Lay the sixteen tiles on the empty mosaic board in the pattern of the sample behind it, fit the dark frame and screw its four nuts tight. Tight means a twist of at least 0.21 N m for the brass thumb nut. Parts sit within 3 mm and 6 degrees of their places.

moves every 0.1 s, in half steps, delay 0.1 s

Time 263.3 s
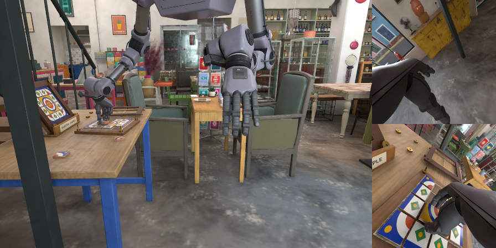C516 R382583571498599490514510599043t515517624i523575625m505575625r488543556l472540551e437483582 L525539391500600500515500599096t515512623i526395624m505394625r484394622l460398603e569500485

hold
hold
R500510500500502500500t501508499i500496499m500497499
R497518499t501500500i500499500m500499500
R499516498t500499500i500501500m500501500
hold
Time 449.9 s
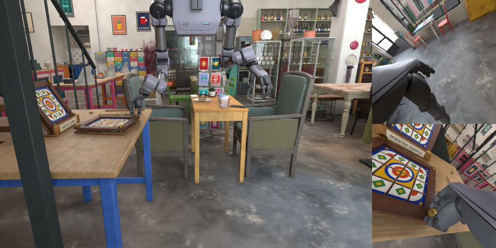C516 R422581601500600500410500544024t520528624i522566625m505567626r488543556l472540551e459510667 L596544577500600500448500585096t515512623i526395624m505394625r484394622l460398603e568506678

Rt496491500i501511500r500499505
Rt496495500i501506500m500504500r500499505l500499504
Ri500501500r500499505l500499504
Rt498500500i500498500r500499505l500499504
Rr500498504l500499504
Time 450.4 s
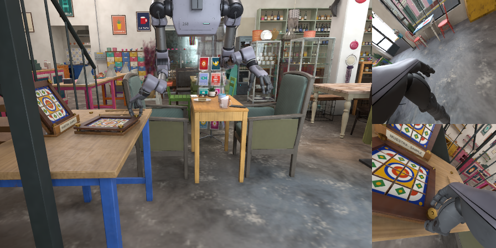C516 R422581601500600500410500544040t516520624i523575625m505574626r489541564l473539557e459510667 L596544577500600500448500585096t515512623i526395624m505394625r484394622l460398603e568506678

Rl500499502
R500496500
R500488500
R494478502
R482468505
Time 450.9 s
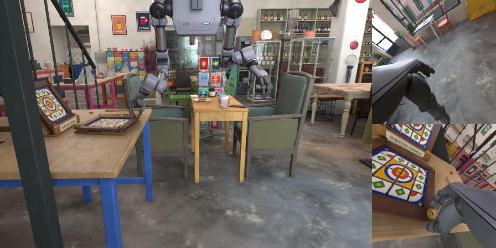C516 R422579601500600500410500544039t515520624i523574625m505574626r489540566l473538559e459510667 L596544577500600500448500585096t515512623i526395624m505394625r484394622l460398603e568506678

R457468512
R428476522
R405486530
R392492533
R403498531
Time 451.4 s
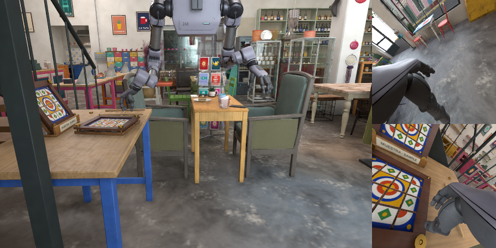C516 R404574606500600500410500544039t515520624i523574625m505574626r489540566l473538559e437504674 L596544577500600500448500585096t515512623i526395624m505394625r484394622l460398603e569506678

R425498524
R457500514
R480500506
hold
hold
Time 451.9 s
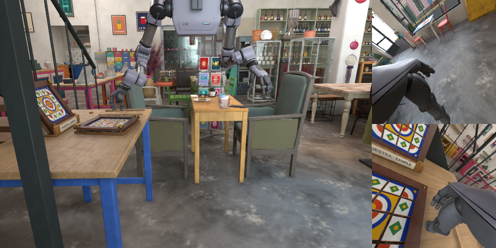C516 R392574610500600500410500544039t515520624i523574625m505574626r489540566l473538559e423497675 L596544577500600500448500585096t515512623i526395624m505394625r484394622l460398603e569506678

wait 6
R500502500
hold
hold
hold
B499497495
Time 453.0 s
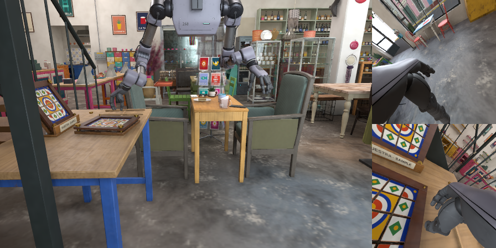C516 R392574610500600500410500544039t515520624i523574625m505574626r489540566l473538559e423497675 L596544577500600500448500585096t515512623i526395624m505394625r484394622l460398603e568506678

B494491481
B487484463
B481479450
B480478447
B484481455
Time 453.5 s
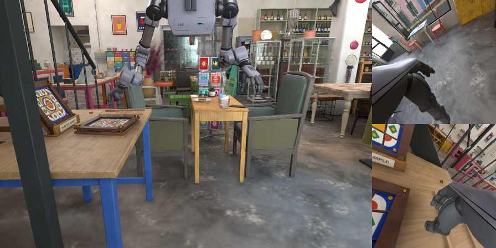C516 R381574633500600500416500555039t515520624i523574625m505574626r489540566l473538559e420497694 L578544574500600500459500591096t515512623i526395624m505394625r484394622l460398603e564506677

B491488473
hold
hold
hold
hold
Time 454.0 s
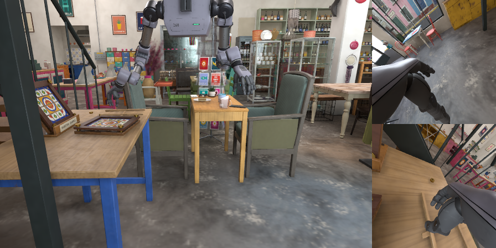C516 R377574641500600500419500559039t515520624i523574625m505574626r489540566l473538559e419497700 L572544573500600500464500593096t515512623i526395624m505394625r484394622l460398603e563506677

hold
hold
hold
R489500505500496500500
R474500512500490500500
R447500526500480500500
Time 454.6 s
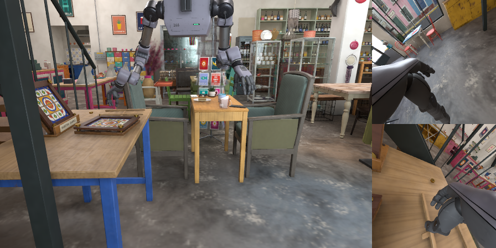C516 R375574642500600500417500556039t515520624i523574625m505574626r489540566l473538559e417495701 L572544573500600500464500593096t515512623i526395624m505394625r484394622l460398603e563506677

R426500537500472500500
R406498546500466500500
R395498551500462500500
R390504554500458500500
R391514553500458500500
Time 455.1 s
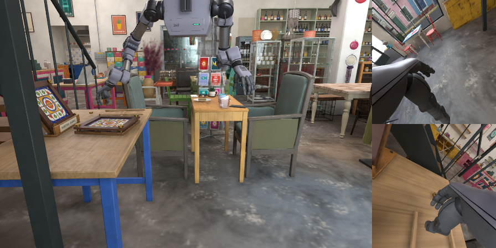C516 R351575653500600500404500529039t515520624i523574625m505574626r489540566l473538559e394474706 L572544573500600500464500593096t515512623i526395624m505394625r484394622l460398603e563506677

R393530552500460500500
R403542546498464501500
R426548537498470501500
R448546530500480500500
R474534515500490500500
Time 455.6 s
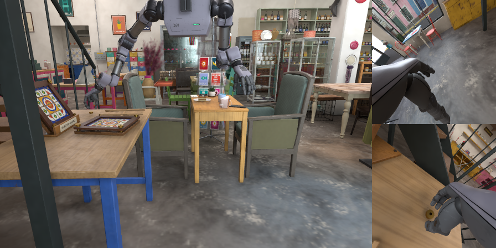C516 R329584664501600500400501500039t515520624i523574625m505574626r489540566l473538559e392475703 L572544573500600500464500593096t515512623i526395624m505394625r484394622l460398603e563506677

R491520504499496503500
R500508500
R501504502
R500502500500500500500
hold
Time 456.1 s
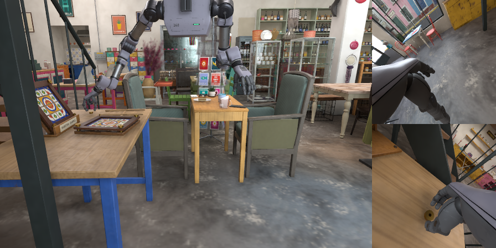C516 R328587665500600500400500498039t515520624i523574625m505574626r489540566l473538559e394479701 L572544573500600500464500593096t515512623i526395624m505394625r484394622l460398603e563506677

hold
hold
R500514500t500503500i500497500m500496500
R502526499t500505500i500496500m500494500
R503522498i500496500
R502510499t500504500i500496500m500494499
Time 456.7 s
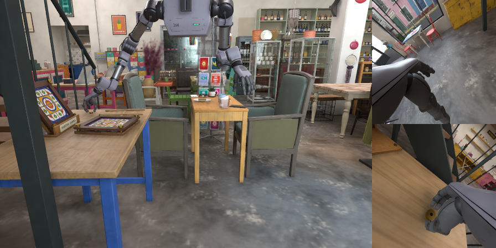C516 R328590665500600500400500498032t515523624i523571625m505570626r489540566l473538559e397483699 L572544573500600500464500593096t515512623i526395624m505394625r484394622l460398603e563506677

Rt500504500i500496500m500494499
Ri500496500m500495500
R500500500t500504500i500496500m500495500
Rt500499500i500496500m500501500
Ri500496500
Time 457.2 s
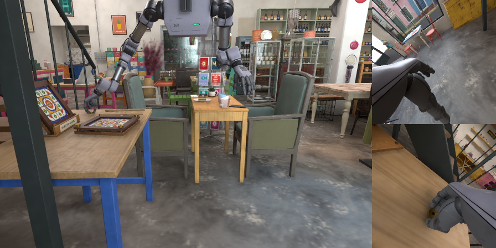C516 R328591665500600500400500498023t515527625i522565625m505564626r489540566l473538559e397483699 L572544573500600500464500593096t515512623i526395624m505394625r484394622l460398603e563506677

Ri500496500
Ri500495500
R502500499t500505499i500499499m500498499
R507494488500492500500t501509498i500498499m500496499r500501498l500500498
R517484467500478500500i500500499r500500497
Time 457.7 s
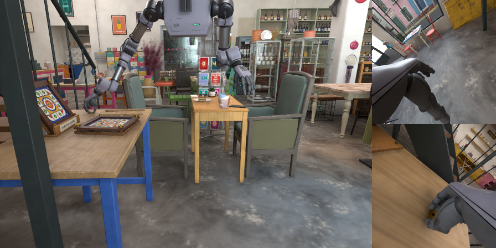C516 R328591665500600500400500497022t515526624i522561625m505565625r489540566l473538559e397483700 L572544573500600500464500593096t515512623i526395624m505394625r484394622l460398603e563506677

R536468421500456500500i500497499l500500497
R558454375499436498500i500496499m500496499r500500497
R578446332499418498500t500508499i500495499m500495498r500500497l500500498
R590446315499410498500t500510498i500495499m500494498l500500498
R582458335499414498500t501512497i500495498m500494497r500500497l500500498
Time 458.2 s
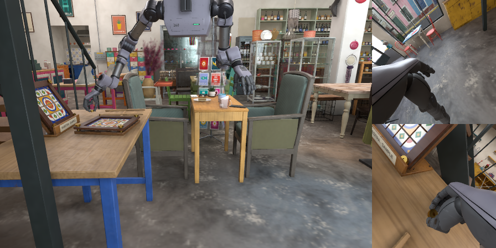C516 R342581637500600501414500449019t515528624i522561625m505564625r489540561l473538556e392478700 L572544573500600500464500593096t515512623i526395624m505394625r484394622l460398603e563506677

R564474376500426500500i500494498m500493497l500501498
R552482401500432500500t501514496i499493498m500492497r500501497l500501498
R540488423499434498500l500501498
R531494438499434498500
R523498456500436500500r500501499l500501498
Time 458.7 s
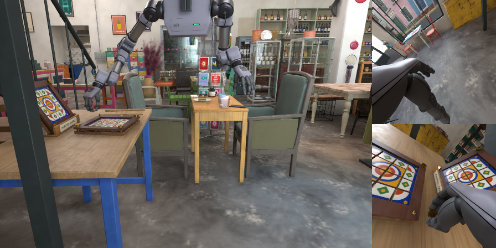C516 R356575608500600500462500408018t515529624i522561625m505564625r488541557l473539552e390482693 L572544573500600500464500593096t515512623i526395624m505394625r484394622l460398603e562506677

R519500471500436500500
R512498489500436500500
R506498501502436499500r500501499l500501500
R502500511502436499500
R499498517502430499500
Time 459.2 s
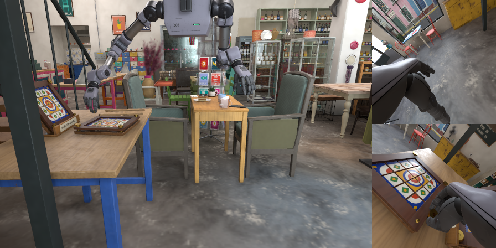C516 R360576604499600500517500402018t515529624i522561625m505564625r488542556l472540551e380476683 L572544573500600500464500593096t515512623i526395624m505394625r484394622l460398603e563506677

R498498526502428499500
R494498535501420497500
R493500540501408497500
R494500538502400499500
R500500529503400501500
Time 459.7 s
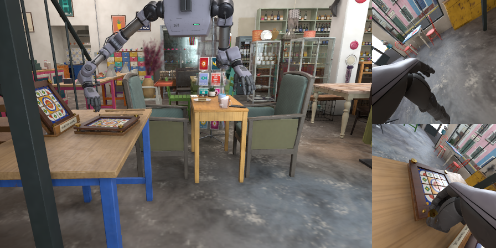C516 R359575611499600499578500437018t515529624i522561625m505564625r488543556l472540551e378479673 L572544573500600500464500593096t515512623i526395624m505394625r484394622l460398603e562506677

R507500514504400499500
R511502502504400499500
R517502489504400499500
R519500482504400502500
R517500482504404502500
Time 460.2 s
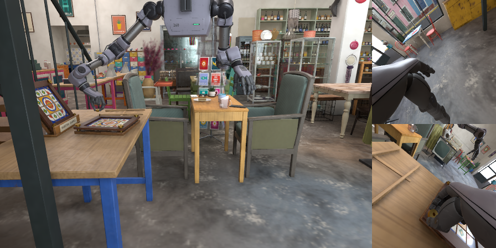C516 R362575611501600498598500520018t515529624i522561625m505564625r488543556l472540551e387492655 L572544573500600500464500593096t515512623i526395624m505394625r484394622l460398603e562506677

R510500486504410502500
R506504494504432502500
R502508499505452504500
R499512503504472502500
R499512503
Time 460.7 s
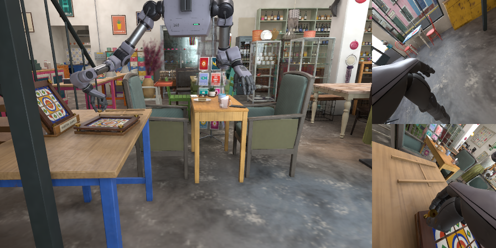C516 R364576609501600499567500574018t515529624i522560625m505564625r488543556l472540551e396499645 L572544573500600500464500593096t515512623i526395624m505394625r484394622l460398603e562506677

R497508502501496502500
R498504501
R500502500501500502500
hold
hold
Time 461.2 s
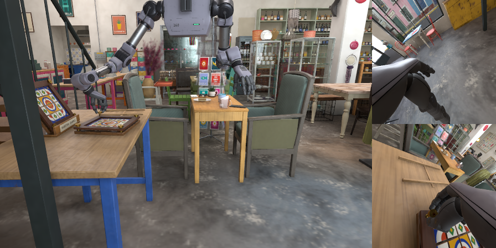C516 R364578609500600500565500576018t515529624i522560625m505564625r488543556l472540551e397500644 L572544573500600500464500593096t515512623i526395624m505394625r484394622l460398603e563506677

R496502505497500495500
R493504507496500491500
R491504508497500492500
R497506502
R500506500
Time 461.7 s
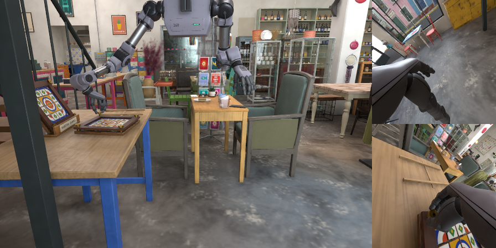C516 R363579610505600498565499576018t515529624i522560625m505564625r488543556l472540551e396499643 L572544573500600500464500593096t515512623i526395624m505394625r484394622l460398603e563506677

R502506499
hold
hold
hold
R500504500502500503500
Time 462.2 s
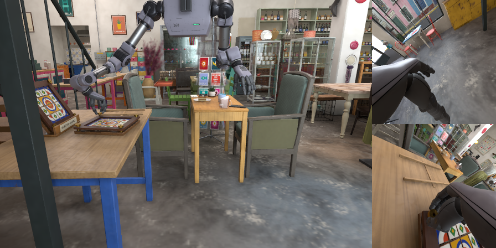C516 R363580610505600498565499576018t515529624i522560625m505564625r488543556l472540551e396499643 L572544573500600500464500593096t515512623i526395624m505394625r484394622l460398603e563506677

R502508499503500508500
R503508498503500508500
R502506499503504505500
R502502499502520503500
R503502501501544502500
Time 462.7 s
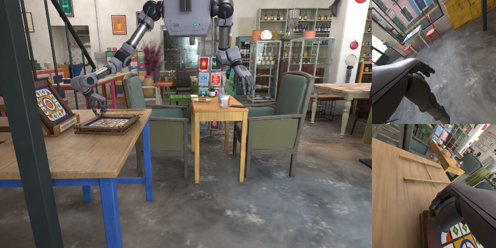C516 R363581610500600500569500572018t515529624i522561625m505563625r488543556l472540551e397500642 L572544573500600500464500593096t515512623i526395624m505394625r484394622l460398603e563506677

R506502501498576501500
R507504500497600499500i500495499m500492497
R507502500497612499500
R507502500499618498500
R508502497499618498500
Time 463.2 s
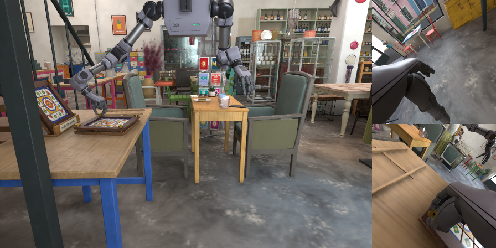C516 R364581610499600501600501496018t515528624i522560625m505563624r488543556l472540551e387492657 L571544573500600500464500593096t515512623i526395624m505394625r484394622l460398603e563506677

R507502496497618499500
R507502496497616499500
R506502494497614499500
R504502495497600499500
R502502496497584502500
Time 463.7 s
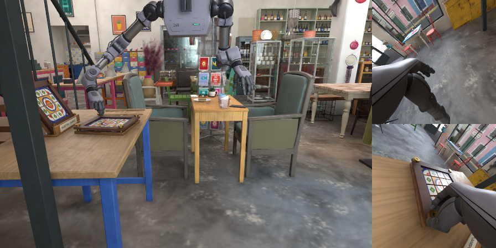C516 R365581609500600502551501414018t515528624i522560625m505563624r488543556l472540551e382480681 L572544574500600500464500593096t515512623i526395624m505394625r484394622l460398603e563506677

R502504496498574501500
R502504496498570501500
R501502494497566502500
R502502496497562502500
R502502496498562501500
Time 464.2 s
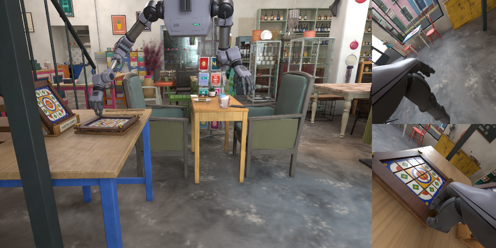C516 R365581608500600501493501400018t514528624i522560625m505563624r488543556l472540551e391484692 L572544573500600500464500593096t515512623i526395624m505394625r484394622l460398603e563506677

R501502494498566501500
R501502494497568502500
R499502496498570504500t503515496
R499502496499584503500
R497502495501602502500
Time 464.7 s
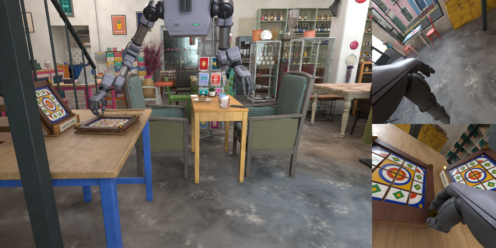C516 R365581608501600500435501424018t514528624i522560625m505563625r488543556l472540551e405494694 L572544573500600500464500593096t515512623i526395624m505394625r484394622l460398603e562506677

R495502496499612503500
R495502496499616503500
R496502498501618502500
R496502498501616502500
R496502501501618502500
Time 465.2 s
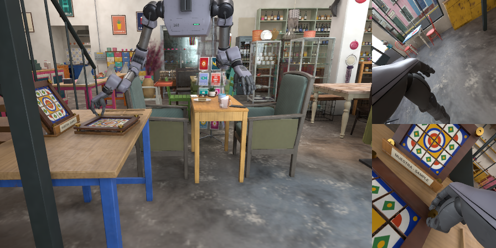C516 R363581608500600499401500515018t515528624i522560625m505563624r488543556l472540551e417507677 L572544573500600500464500593096t515512623i526395624m505394625r484394622l460398603e562506677

R497502502503616501500
R497502502503618501500
R499502503502618499500
R499502503502614499500
R501502502502606499500
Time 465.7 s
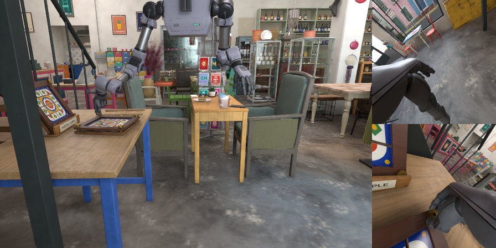C516 R363581609500600499461501592018t515529624i522560625m505563624r488543556l472540551e413509653 L572544573500600500464500593096t515512623i526395624m505394625r484394622l460398603e563506677

R501500502502582499500
R503500501502548499500
R502502499502522499500
hold
hold
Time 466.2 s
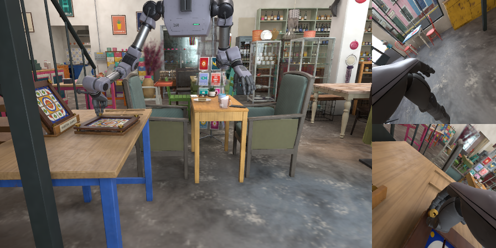C516 R363581609500600500502500600018t515529624i522561625m505564625r488543556l472540551e408507645 L572544573500600500464500593096t515512623i526395624m505394625r484394622l460398603e563506677

R503500498t502512497m500492497
Rt501505499i500498499m500496499
R508498497t499500500i500500499m500501500
R509496496500494500500t499499500i500501500
R509494499500478500500
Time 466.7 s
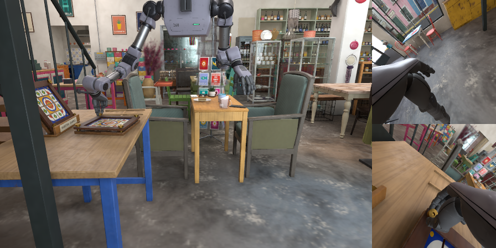C516 R363581609500600500500500600022t515528624i522563625m505565625r488543556l472540551e409507646 L571544573500600500464500593096t515512623i526395624m505394625r484394622l460398603e563506677

R506494498500458500500t500499500i500499500m500501500
R503496501500428500500t500498500i500500499m500502500
R500496500500404500500t500495500i500504499m500506500r500499502l500499501
R500498500500392500500i501507499m500505500r500499505l500499504
R500498500500390500500t500497500i501507499m500503500r500499505l501497506
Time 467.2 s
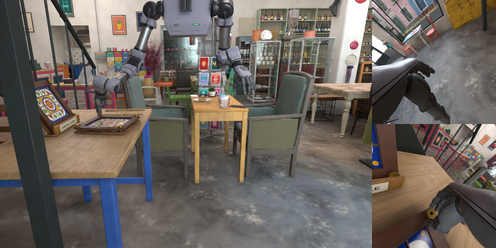C516 R364580609500600500440500580031t515523624i522568625m505570625r488542558l472540552e416510659 L572544573500600500464500593096t515512623i526395624m505394625r484394622l460398603e563506677

R500498500500388500500i500504500r500499506l501498506
R500498500499386503500i500500501r500499505
R498498501499386503500r500499504l500500502
R500500500498388501500i500498500r500499503l500500502
R500498500500386500500l500500501
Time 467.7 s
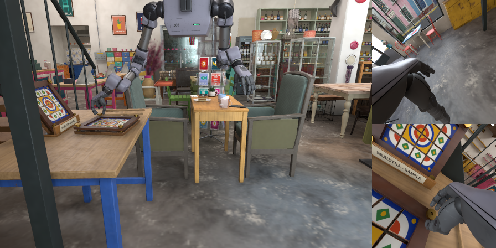C516 R364580608500600501400500495034t515522624i523571626m505571625r489540565l473538559e415505683 L572544573500600500464500593096t515512623i526395624m505394625r484394622l460398603e563506677

R500498500499386498500r500500501
R500498500497388499500
R500498500497392499500
R501498502498406501500
R500496500498424501500
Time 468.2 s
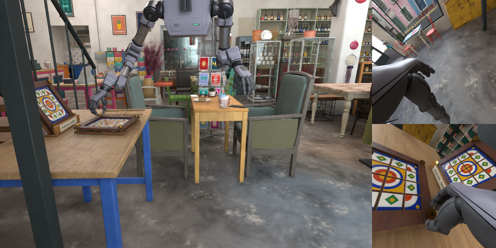C516 R364580609500600501445500417033t515522624i523570625m505571625r489540566l473537559e401491695 L572544573500600500464500593096t515512623i526395624m505394625r484394622l460398603e563506677

R500498500499430498500
R498498501499436498500
R497498499500438500500
R500500500500440500500
R499500498502440499500
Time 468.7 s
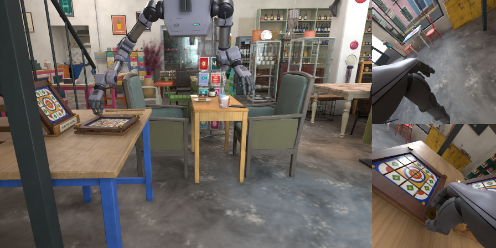C516 R364580609500600500498500400033t515522624i523570625m505571625r489540566l473537559e388481691 L572544573500600500464500593096t515512623i526395624m505394625r484394622l460398603e563506677

R500498500502436499500
R502496499502430499500
R502496499502428499500
R502498499501418497500
R500500500501404497500
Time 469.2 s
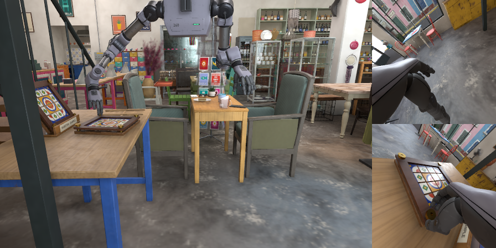C516 R364580609499600500557501418033t515522624i523571625m505571625r489540566l473537559e381479679 L572544573500600500464500593096t515512623i526395624m505394625r484394622l460398603e562506677

R500502500501396497500
R500504500502398499500
R501506502503422501500
R501506502503456501500
R499504503503480501500
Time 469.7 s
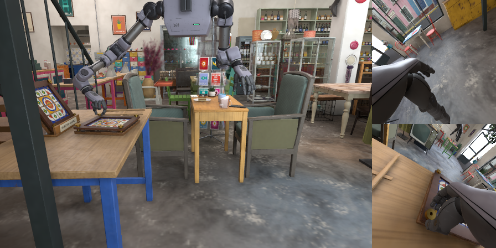C516 R364581608500600499597500476033t515522624i523571625m505571625r489540566l473537559e385490662 L572544573500600500464500593096t515512623i526395624m505394625r484394622l460398603e562506677

R498502501503492501500
hold
hold
hold
Rt500504500i500496500m500496500
Rt500505500
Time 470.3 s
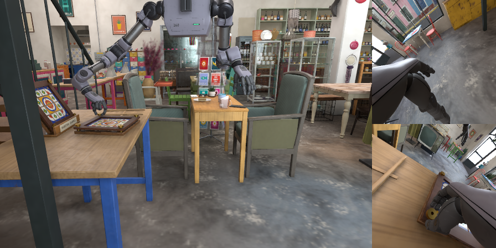C516 R364581609500600500598500480032t515523624i523570625m505570625r489540566l473537559e386491660 L572544573500600500464500593096t515512623i526395624m505394625r484394622l460398603e563506677

Ri500495500m500496500
Rt500504500i500495500m500496500
Rt500499500i500495500m500496500
Ri500499500m500496500
Ri500501500m500495500
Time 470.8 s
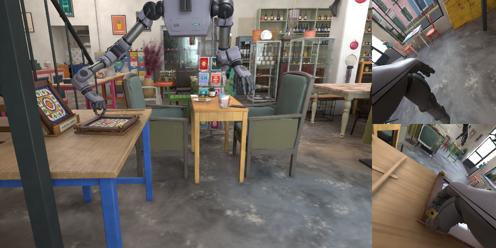C516 R364581609500600500598500480024t515525624i522564626m505563625r489540566l473537559e386491660 L572544573500600500464500593096t515512623i526395624m505394625r484394622l460398603e563506677

Rm500495500
Rt500502500i500498500m500500499
Rt500507499i500495499m500499499r500500499l500500499
Rm500498499r500500497l500500497
Rt501507499i500495499m500497499
R500500500500514500500t501508498m500496498r500500497
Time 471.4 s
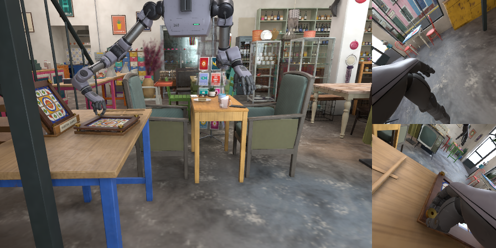C516 R364581609500600500598500479021t515527624i522564626m505562625r489540564l473538557e386491660 L572544573500600500464500593096t515512623i526395624m505394625r484394622l460398603e563506677

R498500501500534500500t501509498i500494498m500496498r500500497l500500498
R499500503500564500500l500500498
R500500500500590500500t502511498i499492498m500495499r500500497l500500498
R501500502500606500500t503513497m500495499r500500497l500501498
R501500502498610501500t503514496i499491498m500494498l500501498
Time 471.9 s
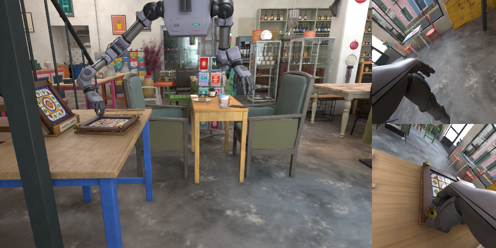C516 R364581608499600502569502428019t514528624i522563626m505561625r489540559l473538554e382483675 L572544573500600500464500593096t515512623i526395624m505394625r484394622l460398603e563506677

R501500502497598499500r500501497l500501498
R501500502497578499500l500501498
R501502502498566501500
R503500501498562501500r500501499l500501499
R503500501498560501500
